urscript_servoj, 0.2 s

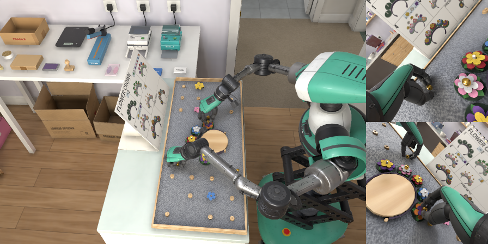R joints 78 45 -57 114 56 -82 39, 541 -96 47, 0 1 -100, 94 35 0, 5, tips 16 36 124, 25 56 126, 6 56 125, -10 43 56, -22 41 51. L joints 108 40 -97 84 77 -55 31, 662 132 24, 0 0 -100, -95 32 0, 22, tips 15 -28 125, 24 -65 126, 6 -65 125, -10 -40 66, -22 -39 60. Torso joints 178. Base. Camera 515 883 1190, 10 -64 -76, -99 -9 -5
servoj([1.3587, 0.7818, -0.9940, 1.9928, 0.9832, -1.4286, 0.6893]) # right
rq_move(241) # right
set_thumb([0.016, 0.036, 0.124]) # right
set_index([0.025, 0.056, 0.126]) # right
set_middle([0.006, 0.056, 0.125]) # right
set_ring([-0.010, 0.043, 0.056]) # right
set_little([-0.022, 0.041, 0.051]) # right
servoj([1.8860, 0.6952, -1.6894, 1.4690, 1.3409, -0.9570, 0.5435]) # left
rq_move(197) # left
set_thumb([0.015, -0.028, 0.125]) # left
set_index([0.024, -0.065, 0.126]) # left
set_middle([0.006, -0.065, 0.125]) # left
set_ring([-0.010, -0.040, 0.066]) # left
set_little([-0.022, -0.039, 0.060]) # left
set_torso([0.178])
set_base([0.000, 0.000, 0.0000])

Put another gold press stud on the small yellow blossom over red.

rq_move(255) # right
set_thumb([0.019, 0.051, 0.119]) # right
set_index([0.022, 0.045, 0.122]) # right
set_middle([0.005, 0.051, 0.122]) # right
set_ring([-0.010, 0.042, 0.056]) # right
set_little([-0.021, 0.041, 0.051]) # right
servoj([1.8855, 0.6946, -1.6891, 1.4674, 1.3407, -0.9568, 0.5424]) # left
rq_move(199) # left
set_thumb([0.015, -0.029, 0.124]) # left
set_little([-0.021, -0.039, 0.060]) # left
set_base([0.000, 0.000, -0.0002])
